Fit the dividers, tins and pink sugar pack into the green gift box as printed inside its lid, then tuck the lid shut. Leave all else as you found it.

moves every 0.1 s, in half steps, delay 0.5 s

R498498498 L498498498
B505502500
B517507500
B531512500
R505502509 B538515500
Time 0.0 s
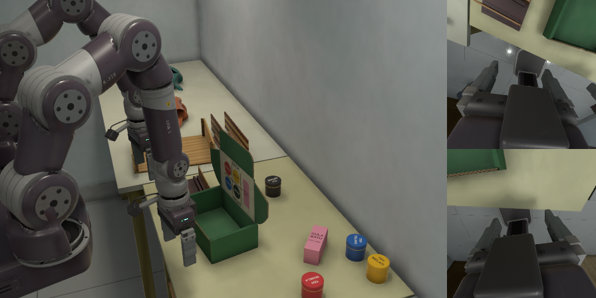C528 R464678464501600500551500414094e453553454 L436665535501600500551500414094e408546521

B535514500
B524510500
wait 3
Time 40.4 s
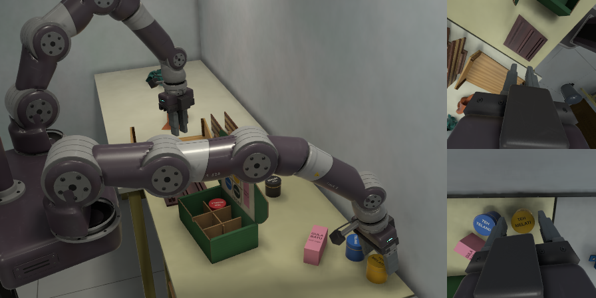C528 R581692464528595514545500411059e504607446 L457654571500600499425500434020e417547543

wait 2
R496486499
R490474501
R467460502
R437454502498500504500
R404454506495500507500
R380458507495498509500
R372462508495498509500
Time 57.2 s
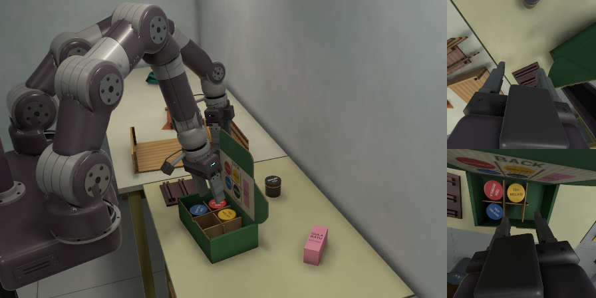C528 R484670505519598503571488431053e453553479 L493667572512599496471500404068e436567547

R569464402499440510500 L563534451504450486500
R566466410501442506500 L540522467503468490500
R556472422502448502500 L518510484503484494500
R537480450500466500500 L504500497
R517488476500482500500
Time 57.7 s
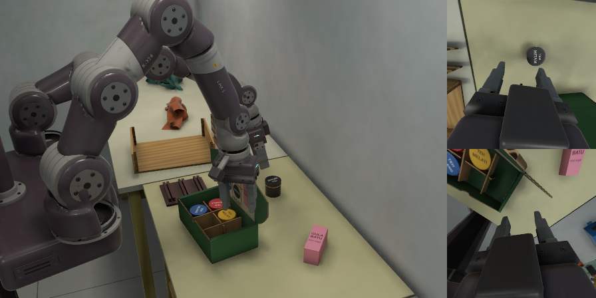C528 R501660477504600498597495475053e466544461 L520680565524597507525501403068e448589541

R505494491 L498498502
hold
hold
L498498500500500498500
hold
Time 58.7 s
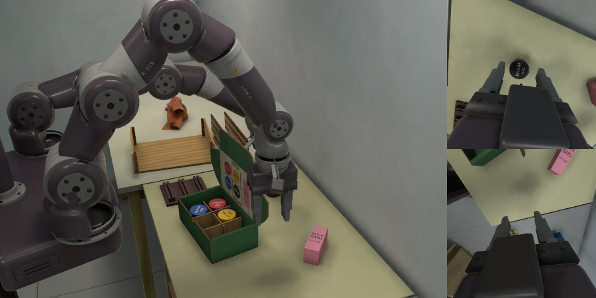C528 R516653456500600501598500520053e472542445 L528684559528595514545500410068e453598534

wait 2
R498498500
hold
L496500499
L496508501
L496518501
L496528503498500500500
L498528504
L496520501
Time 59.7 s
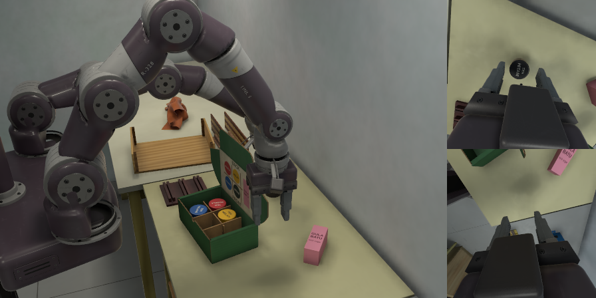C528 R515653457500600501598500520053e472542445 L528684559528595514545500410068e453598534

L496510499
L496504499
hold
hold
L498498500500500500478
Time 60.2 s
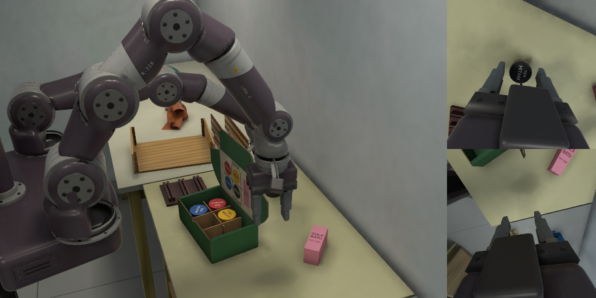C528 R515653457500600501598500520053e472542445 L528691560527595513544500410068e453604535

hold
L496498499
hold
hold
L498498500500500500497
hold
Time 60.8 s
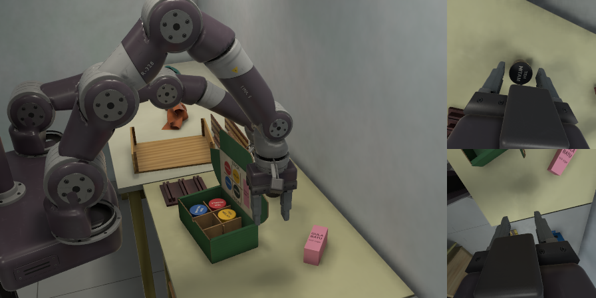C528 R515653457500600501598500520053e472542445 L528692560527595513545500410062e453605535

hold
L496486501
L491472505
L480452518500498500500
L464436532500496500500
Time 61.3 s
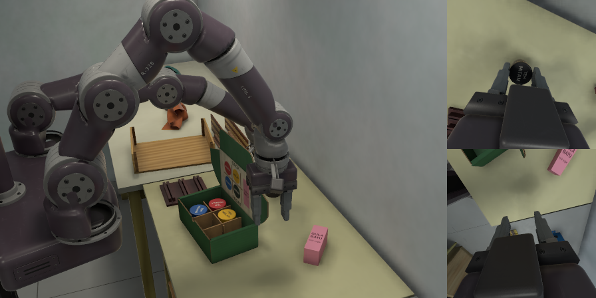C528 R515653457500600501598500520053e472542445 L528692560527595513544500410048e453605535

L442428545500496500500
L421432550500496502500
L401440534500496502500
L387448516
L379452503500498502500
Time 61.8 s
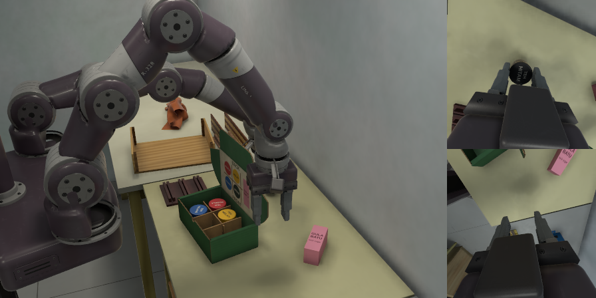C528 R516653457500600501598500520053e472542445 L527687561527595514545500411048e452598536

L377456497
L376458494500498502500
L382460491
L405470474
L432482449
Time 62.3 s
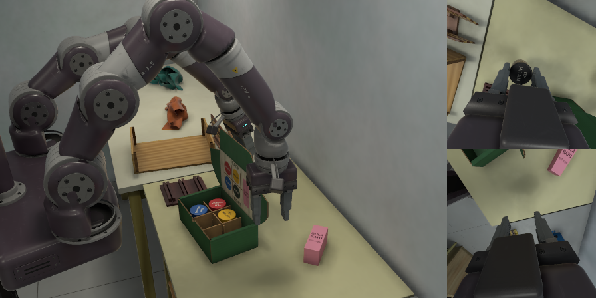C528 R515653457500600501598500520053e472542445 L508671571527595515548500412048e440570541

L470498416500502502500
L502512389
L518520377498502502500
L522522374498504500500
L520524374
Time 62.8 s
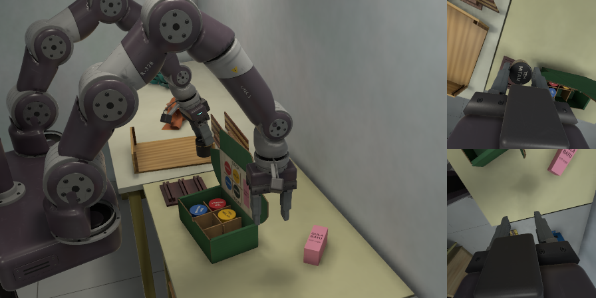C528 R515653457500600501598500520053e472543445 L474660569527595515549500413048e422550539

L520526376500504500500
L521528382
L520528394498504500500
L512530425
L505530458
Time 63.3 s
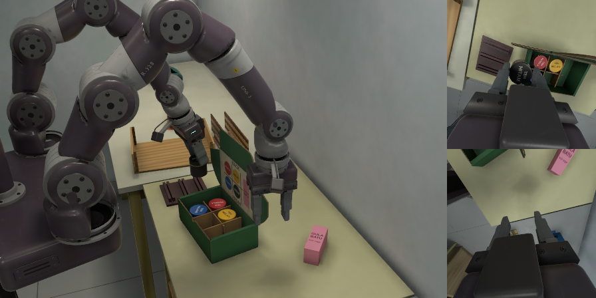C528 R516653457500600501598500520053e472543445 L474663541527595515548500412048e421550524

L500524484498502500500
L499514496
L498506500
hold
hold
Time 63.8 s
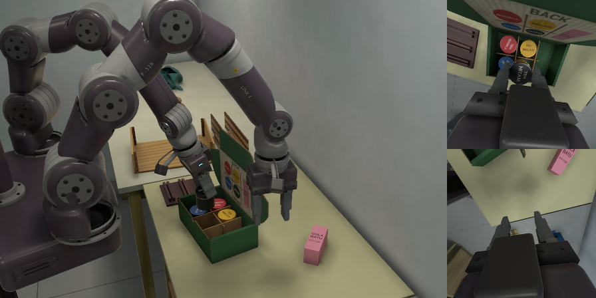C528 R516653456500600501598500520053e472543445 L479670512527595515545501411048e423559508

hold
L496504499
L496512499
L494526497
L496536498
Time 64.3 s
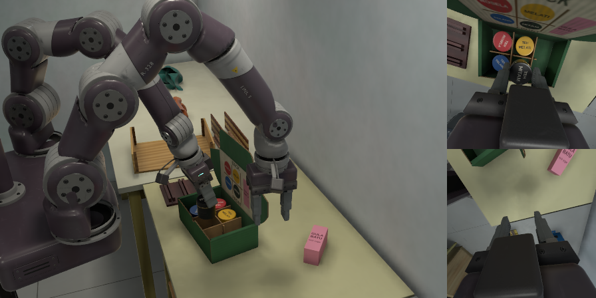C528 R515653457500600501598500520053e472543445 L479674510527595514545500411048e425562507

L496542499
L498542502
L498536502
L496528499
L498514500
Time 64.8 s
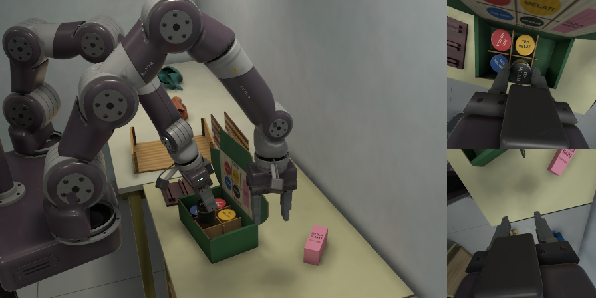C528 R515653457500600501598500520053e472543445 L479679510527595514545500411048e425565507

L498504500500500498505
hold
hold
hold
hold
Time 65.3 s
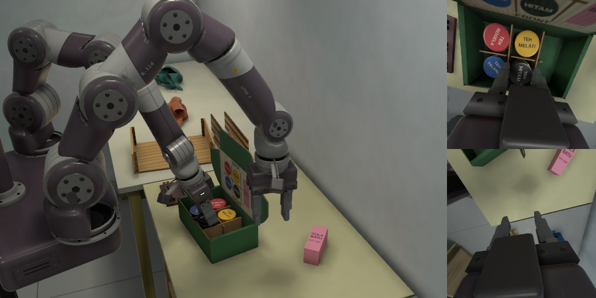C528 R515653457500600501598500520053e472543445 L479688510527595514545500411048e428574507

hold
R507508509500504500503 L498484502
R517520522500512500500 L498466504500502500500
R535536539500522500500 L497444512501506504500
R552552555502532500500 L489430527505514511500
R562564564504536499500 L481432552508528519500
R566568569504540499500 L472440579511542528500
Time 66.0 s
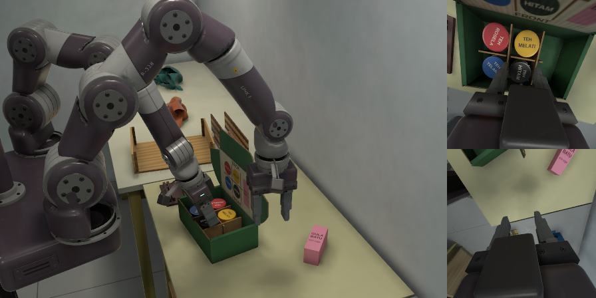C528 R516653457500600501598500520054e472543445 L479689510528595514545500411053e427575506

R566568569502540498500 L466448596506550531500
R566566569502540496500 L463448604500554532500
R557558562504536497500 L462446606494558530500
R546548550504528497500 L460446610491562525500
R530530532502518496500 L456452611492568519500
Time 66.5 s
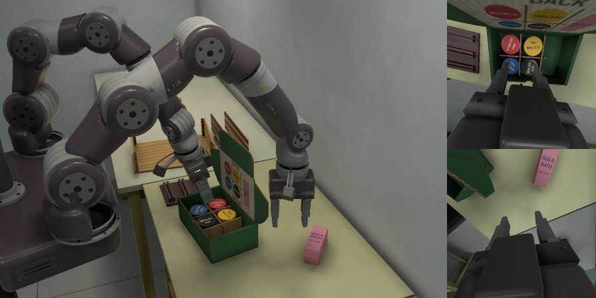C528 R529666469500600502600501494056e484556453 L476673518521597514530508405053e427560510

R514512516502510498500 L454462611493572511500
L453470603491572505500
L456478591492566501500
L470488563496546499500
L484494532500524500500
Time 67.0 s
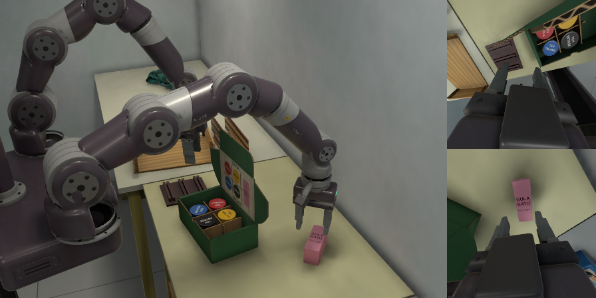C528 R545683485501600504593501463056e495580462 L467659547502600506473506404053e425549528

L495496511502510500500
hold
L498498500
hold
R498500500
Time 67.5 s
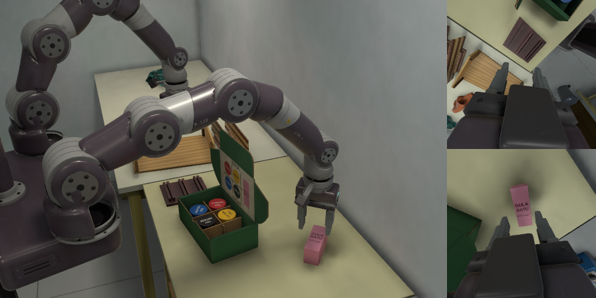C528 R546683486502600505592500460056e495583463 L458653570500600499427499432053e417547542

R499506496
R499514494500500498500
R501528492
R499540492
R499536496
R498526498
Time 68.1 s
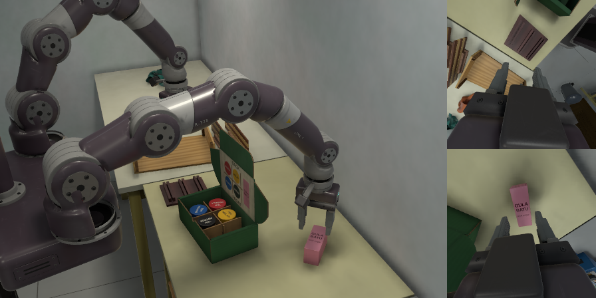C528 R547683486502600505592500460056e495583463 L457653571500600500425500433053e417547542

R500512500
hold
hold
R498498500500500500481
hold
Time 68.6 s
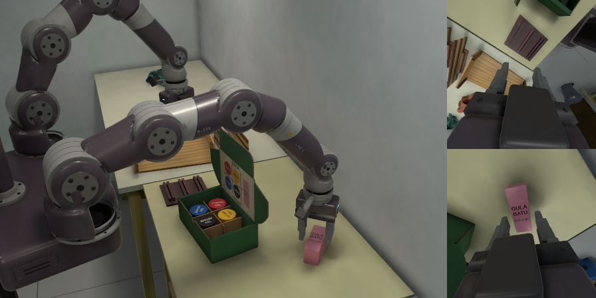C528 R547691485502600505592500460056e497589463 L457653571500600500425500433053e417547542

hold
R498496498500500500497
hold
hold
R498498500500502498496
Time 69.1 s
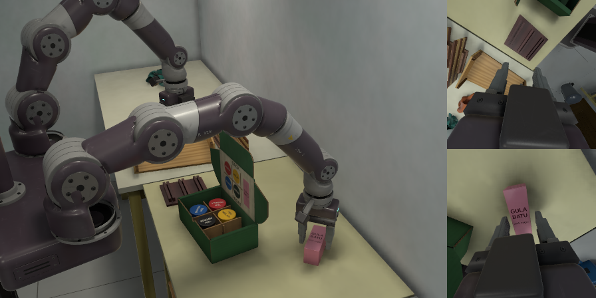C528 R547693485502600505592500460054e497591463 L457653571500600500425500433053e417547542

R498496500500502498509
R498498500500500500500
hold
hold
hold
hold
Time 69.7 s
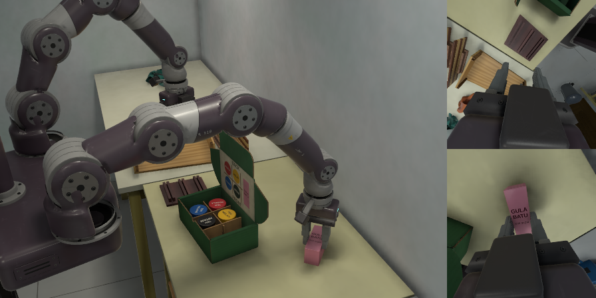C528 R547694485503600504592499460037e497591463 L457653571500600500425500433053e417547542

R496486499
R493474495500502500500
R476458485500508500500
R453446472500514500500
R429442457500524500500
R408446446500530500500
R399448441500532502500
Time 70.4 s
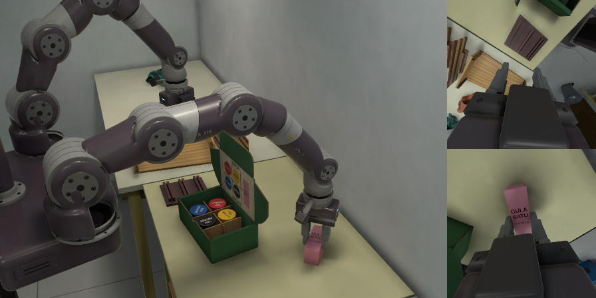C528 R547693485502600504592500460038e497590463 L458653571500600500425500433053e417547542

R399450439500534502500e457416472
R398452445498534502500e457422476 Le505498505
R400458459498532502500
R409472501500528502500
R420484544500526502500
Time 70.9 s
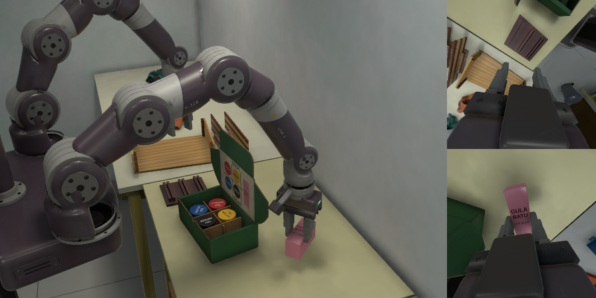C528 R532681476505600505583499445038e490568459 L457653571500600500425500433053e417547542

R431494580500524502500
R437500603500522502500
R441504601500518500500
R446504590502516500500
R462506562502510500500
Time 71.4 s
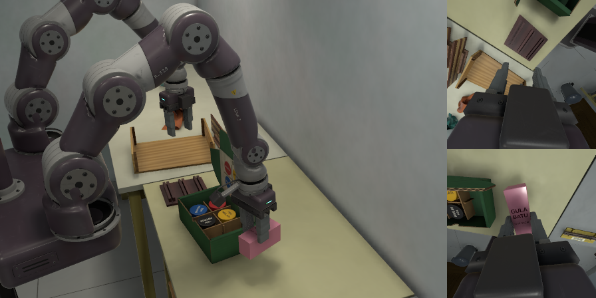C528 R508670466505600503565499424038e477549455 L457653571500600500425500433053e418546543

R480508532502506500500
R492506513
R498504502
hold
hold
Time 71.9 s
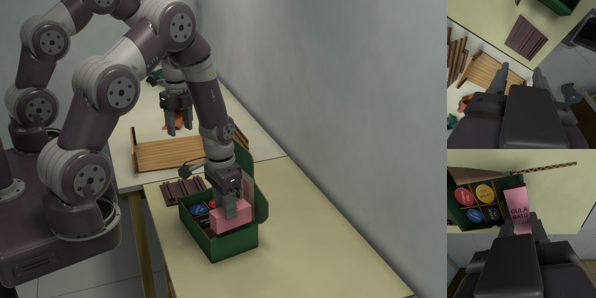C528 R490671491505600501547499412038e466550472 L457653571500600500425500433053e418546543

hold
hold
hold
hold
hold
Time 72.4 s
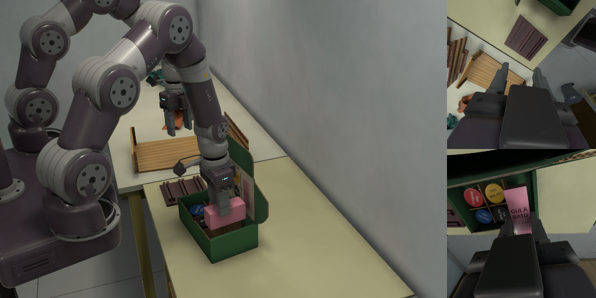C528 R487673496505600502545500411038e465552475 L457653571500600500425500433053e418546543

R499502496
R499510496
R501522496
R500534498
R498544498
R498546498
R498546498
R498540498
R498530498
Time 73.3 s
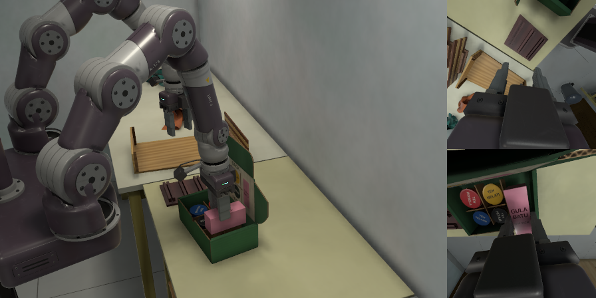C528 R488677495505600502545500411038e466554476 L457653571500600500425500433053e418546543

R498518498
R498506500500502498500
R498502498500502500510
R498500498500500500504
R499500496
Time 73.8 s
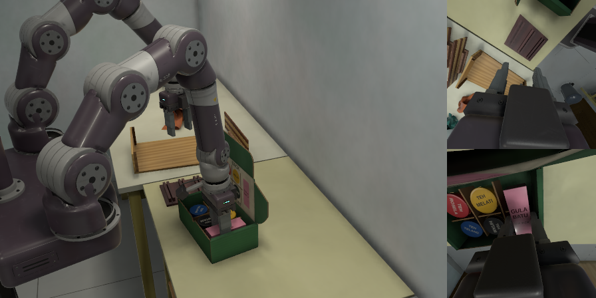C528 R488690495505600502545500411038e471565481 L457653571500600500425500433053e418546543

hold
hold
hold
R498484500 L509498491498504498465
R498466500 L525498481495508495500
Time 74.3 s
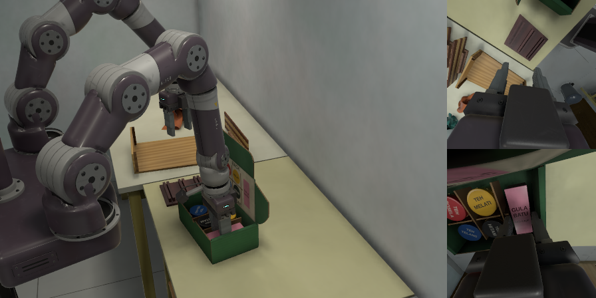C528 R488692495505600502544499410042e472568482 L457653571500600500425500433053e418546543

R501440496502496500500 L549500464489516493500
R507420493502490498476 L569502448485522490500
R524412485502470498500 L580502442483524488500
R541412477502448496500 L578502441483524488500
R554412471504432497500 L560500453487518490500
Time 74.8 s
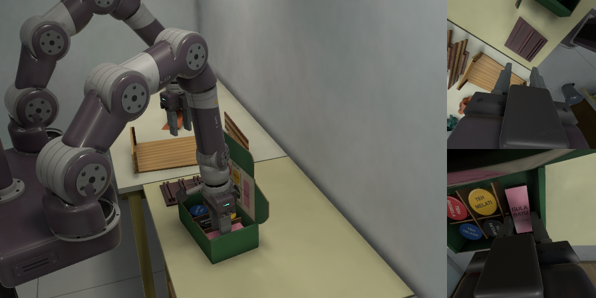C528 R488691496505600502544499410042e471567481 L458653570500600499425500434041e418546542

R559416467506424497500 L538498471491512493500
R558426469506420497500 L518498486
R553442477509420495500
R548464488508420497500 L498500498500500498500
R541484495508420499500
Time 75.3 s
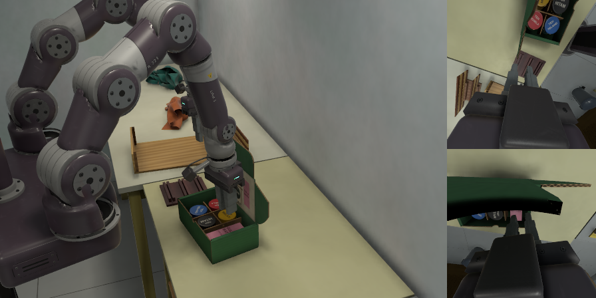C528 R494668492507600506568500427018e467550471 L478654556507599484413499451018e426552541

R536498501508424499500
R534502502508428499500 L498498500
R524502501506442499500
R514500500504460499500
R506500499502478500500
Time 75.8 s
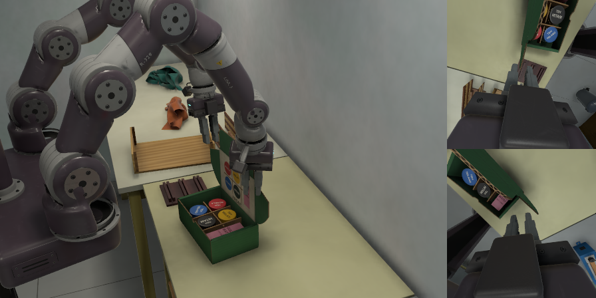C528 R509653486501599516600501492018e469543456 L481654554509598482411500455018e428554540

hold
hold
R498498500
hold
hold
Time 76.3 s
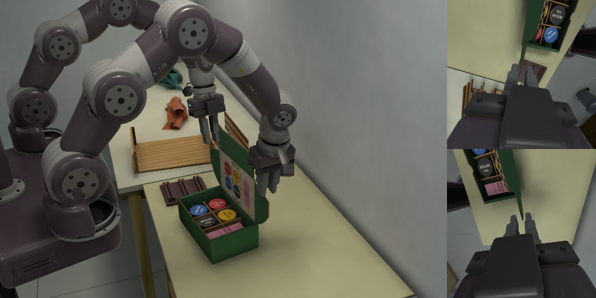C528 R516654486491598519590500544018e476548455 L481654554509598482411500455018e428553540

R496504499 L498504498
R496510498 L499510496
R494520499500498498500 L501520494
R494528501500498498497 L501528492500498498497
R494530503 L501530492
R494528503 L501528494
R496522503 L501522494500500500497
